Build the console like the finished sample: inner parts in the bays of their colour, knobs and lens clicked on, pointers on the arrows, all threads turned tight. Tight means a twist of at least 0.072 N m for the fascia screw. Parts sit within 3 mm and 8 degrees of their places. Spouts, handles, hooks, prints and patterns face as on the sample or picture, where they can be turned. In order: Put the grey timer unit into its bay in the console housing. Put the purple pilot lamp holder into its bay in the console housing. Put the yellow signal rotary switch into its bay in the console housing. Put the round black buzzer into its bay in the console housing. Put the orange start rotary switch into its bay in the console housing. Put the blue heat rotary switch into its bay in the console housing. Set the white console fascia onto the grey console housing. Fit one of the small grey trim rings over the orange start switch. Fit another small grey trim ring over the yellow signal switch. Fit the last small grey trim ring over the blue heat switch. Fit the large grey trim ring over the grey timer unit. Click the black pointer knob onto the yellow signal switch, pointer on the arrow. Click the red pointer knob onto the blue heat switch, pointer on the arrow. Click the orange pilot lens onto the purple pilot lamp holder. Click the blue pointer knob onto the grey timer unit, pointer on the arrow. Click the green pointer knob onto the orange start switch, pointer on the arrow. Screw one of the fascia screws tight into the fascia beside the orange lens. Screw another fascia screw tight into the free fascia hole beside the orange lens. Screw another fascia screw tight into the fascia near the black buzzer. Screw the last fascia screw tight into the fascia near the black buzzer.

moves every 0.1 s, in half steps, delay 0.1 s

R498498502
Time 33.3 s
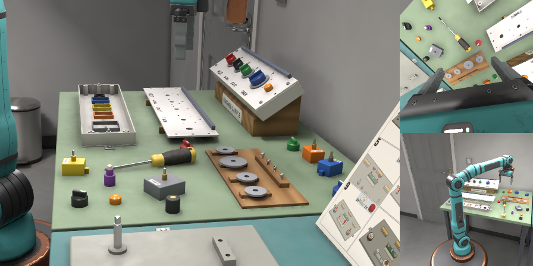C518 R492552538500600500512500599110

E511492
E535472
E566448
E588430
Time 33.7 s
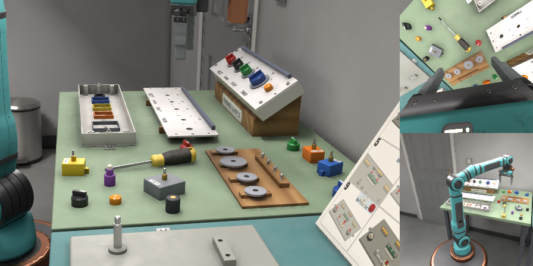C518 R492552538500600500512500599110

E590429
E568447
hold
hold
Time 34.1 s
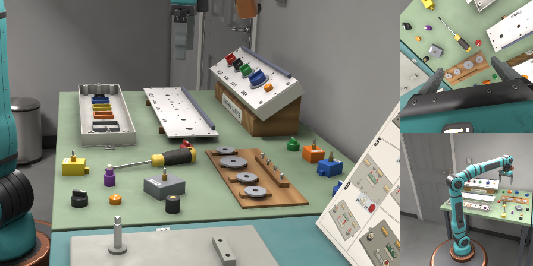C518 R492552538500600500512500599110

hold
hold
hold
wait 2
E491511
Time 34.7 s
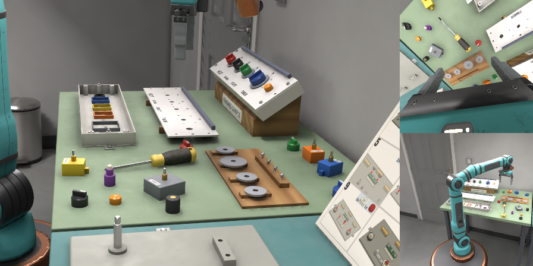C518 R492552538500600500512500599110

E471537
E445572
E421605
E406626
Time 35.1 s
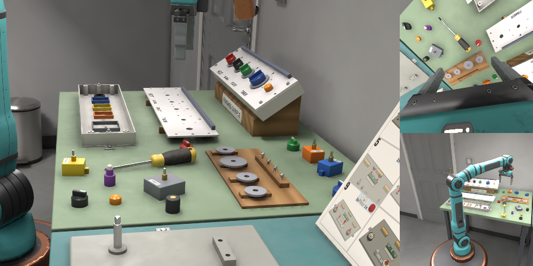C518 R492552538500600500512500599110

E403630
E413615
E436585
hold
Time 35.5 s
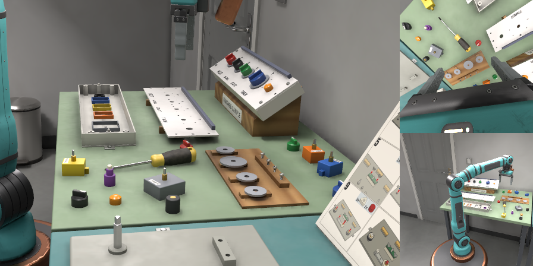C518 R492552538500600500512500599110

hold
hold
hold
hold
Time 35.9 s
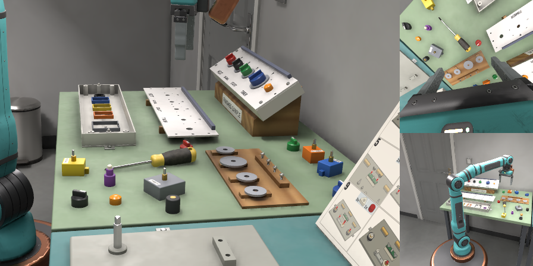C518 R492552538500600500512500599110

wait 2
B498497500
B491488500
B482475500
B475464500
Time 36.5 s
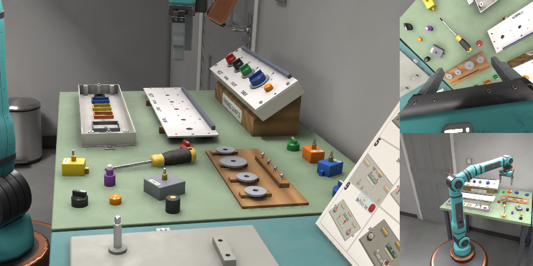C518 R490552536500600500512500599110

B473461500
B477468500
B486481500
hold
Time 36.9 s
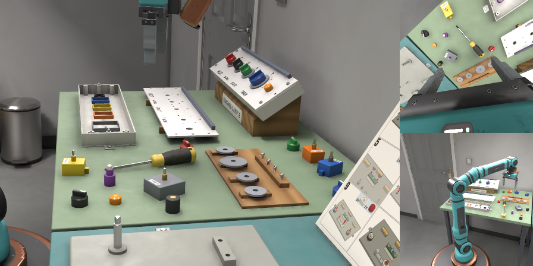C518 R477552522500600500512500599110

hold
hold
hold
hold
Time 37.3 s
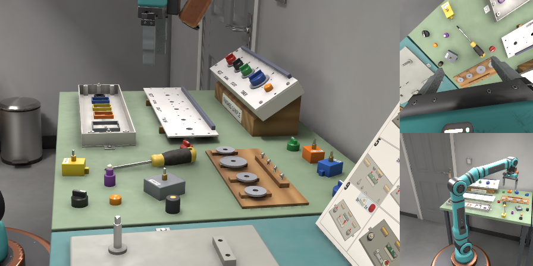C518 R477552522500600500512500599110

hold
hold
R500506496500494500500
R503518488500488500500
R507542473500476500500
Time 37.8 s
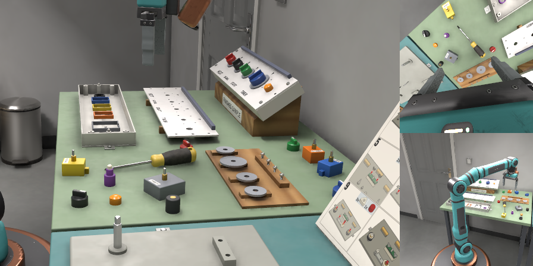C518 R477553521500600500509500600110

R510564459500464500460
R515588443500450500500
R518604434500440500500
R520612429500434498500
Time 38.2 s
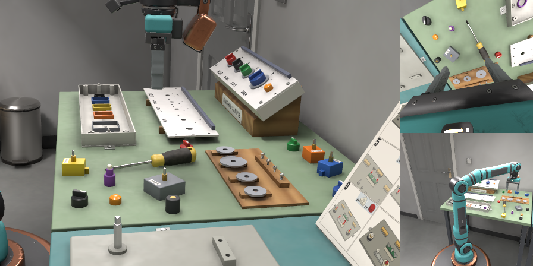C518 R480567512499600500482499598070

R519610430498436498500
R517600436498442499500
R515586448498450499500
R511572461500462500500
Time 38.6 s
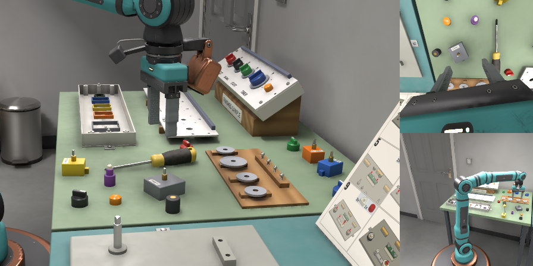C518 R483584502500600500451500587070

R508558472500474500500
R503542485500484500500
R500528493
R498512499
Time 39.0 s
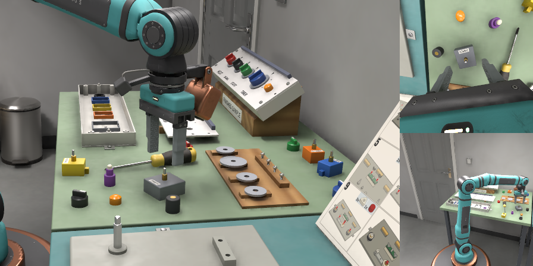C518 R485594497500600501438499578070

hold
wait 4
R496494505
hold
hold
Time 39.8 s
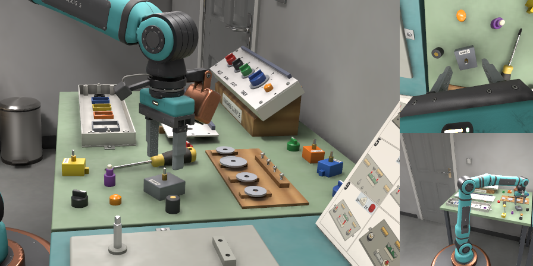C518 R485596496500600500437500578070

hold
hold
R499512502
R499530502
R500548503
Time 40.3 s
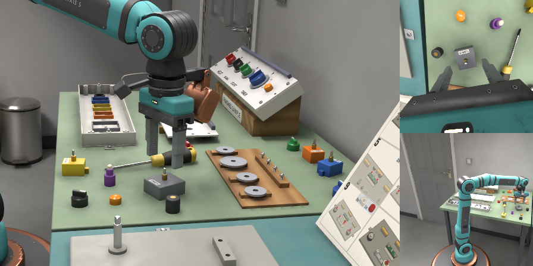C518 R485596497500600500437500578070

R502556501
R499550502
R499536502
R499518502
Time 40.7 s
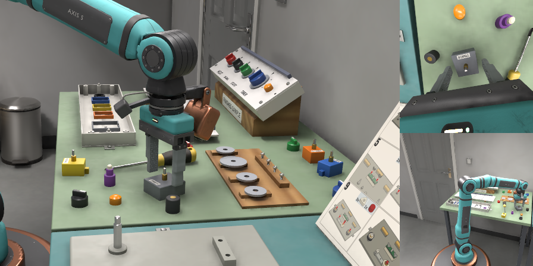C518 R485606497500600500437499578070

hold
hold
R497496503498500499460
R497496503498500499460
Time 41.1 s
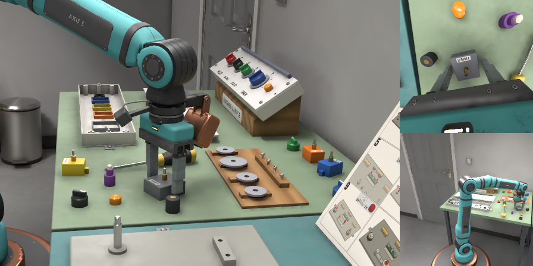C518 R485608497500600500437500578070

R497496503500500500460
R499498502500500500490
R499498502500500500490
R499498502500500500490
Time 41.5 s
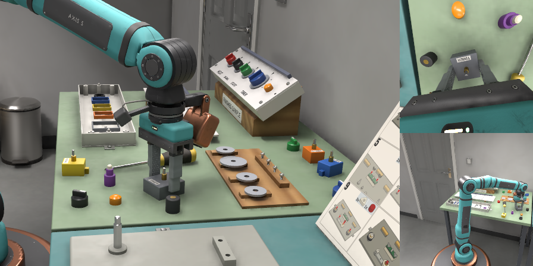C518 R485608497500600500437500578053

hold
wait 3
R499484502
R496466505
R491440518500502500500
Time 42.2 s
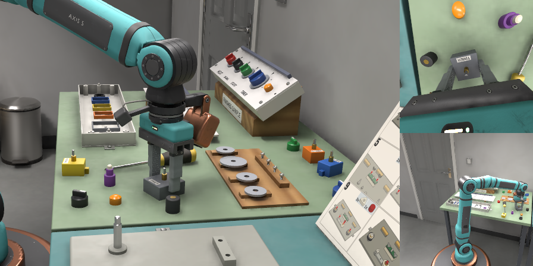C518 R485607497500600500437500578053

R483424537498504499500
R468432572498510499500
R452450603500514500500
R440476628500518500500
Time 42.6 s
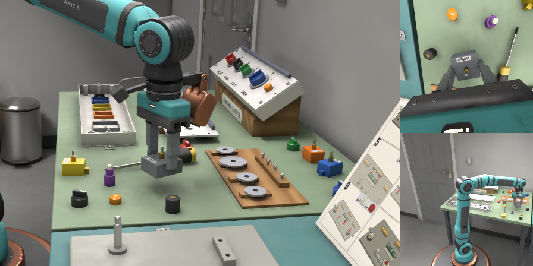C518 R481596504500600500440500580053

R435488641500520500500
R433496648500522500500
R433498649503522499500
R433498649503520499500
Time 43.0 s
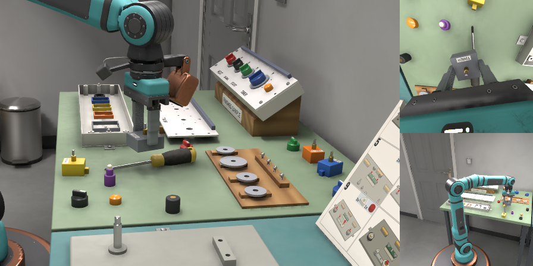C518 R470594529500600499451501587053

R431498647503520499500
R431498649502520501500
R430498648502522501500
R432498647502522501500
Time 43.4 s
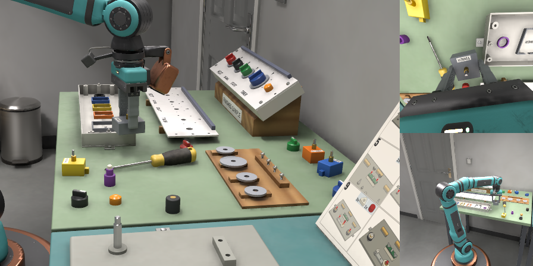C518 R459594554500600499462501592053

R434498644503520499500
R438502633502518501500
R445508619502516501500
R458522592502514501500
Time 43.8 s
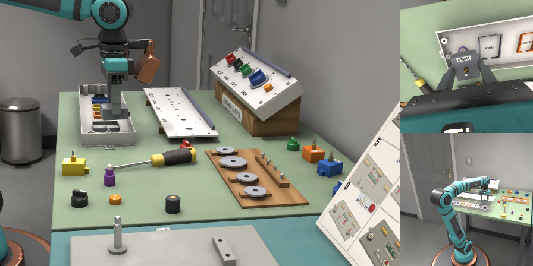C518 R449594576500600499472501596053

R470532566502510501500
R483534537
R490528518
R497516505
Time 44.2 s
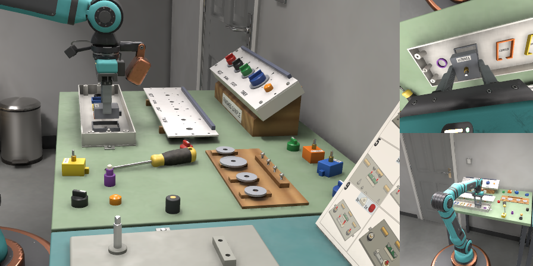C518 R443600590500600500478500598053

hold
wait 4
R498498500
R498498498
hold
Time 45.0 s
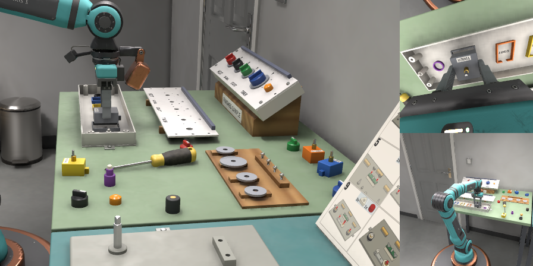C518 R443601590500600500478500598053

hold
hold
R498504500
R498512500
R498520500
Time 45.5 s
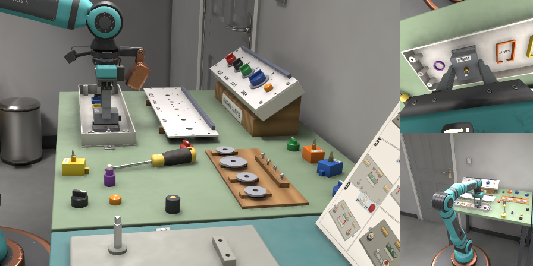C518 R443602590500600500478500598053

R498522500
R498518500
R498512502
R498506502
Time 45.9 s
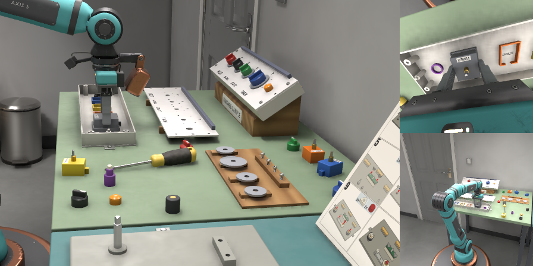C518 R443606590500600500478500598053

hold
hold
R498500500500502500510
hold
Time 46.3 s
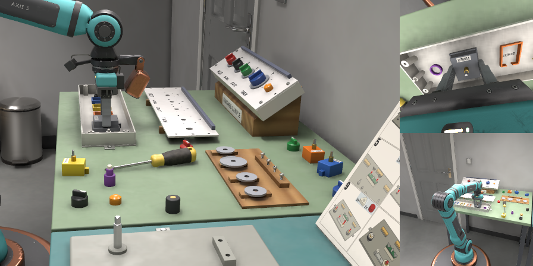C518 R443607590500600500478500598053

hold
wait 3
R498486500
R498470500
R499444496
